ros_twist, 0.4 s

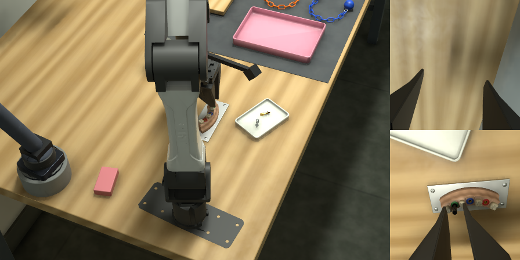R 305 -217 50, 0 0 -100, -98 -21 0, 21. L 393 295 111, 2 -2 -100, 1 100 -2, 75. Camera -511 -702 1029, 55 36 -75, 50 -86 -5

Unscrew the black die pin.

right_twist: {linear: {x: -0.006, y: 0.010, z: 0.002}, angular: {x: 0.00, y: -0.01, z: -2.04}}
right_gripper: {position: 0.020}
left_twist: {linear: {x: 0.000, y: 0.000, z: 0.000}, angular: {x: 0.00, y: 0.00, z: 0.00}}
left_gripper: {position: 0.075}
